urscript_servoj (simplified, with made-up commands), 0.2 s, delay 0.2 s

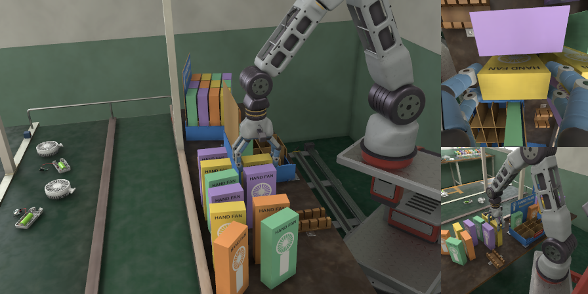R joints 30 20 120 1 40 5, 685 -229 177, 0 1 -100, 81 -59 -1, 84, tips 18 -50 146, 18 50 146, -18 50 146, -18 -50 146. Torso joints 381. Base. Camera 1546 492 834, -62 -63 -47, -70 72 -4
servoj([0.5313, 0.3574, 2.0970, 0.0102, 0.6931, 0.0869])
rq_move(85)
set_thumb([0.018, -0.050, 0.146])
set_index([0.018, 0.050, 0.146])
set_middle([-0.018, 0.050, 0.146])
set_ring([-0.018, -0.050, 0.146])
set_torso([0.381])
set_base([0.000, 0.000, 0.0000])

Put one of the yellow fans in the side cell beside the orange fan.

servoj([0.5371, 0.3282, 2.0923, 0.0102, 0.7263, 0.0728])
rq_move(121)
set_thumb([0.018, -0.035, 0.146])
set_index([0.018, 0.027, 0.145])
set_middle([-0.018, 0.026, 0.145])
set_ring([-0.018, -0.025, 0.144])
set_base([0.000, 0.000, 0.0001])
